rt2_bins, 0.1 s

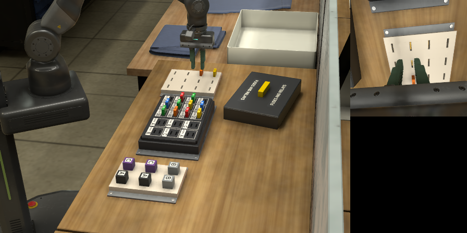R 558 -163 103, 0 -1 -100, -85 52 0, 22. Base. Camera -72 -1904 963, 26 83 -50, 95 -32 -4

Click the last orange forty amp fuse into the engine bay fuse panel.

0 136 144 124 128 128 128 205 128 128 128
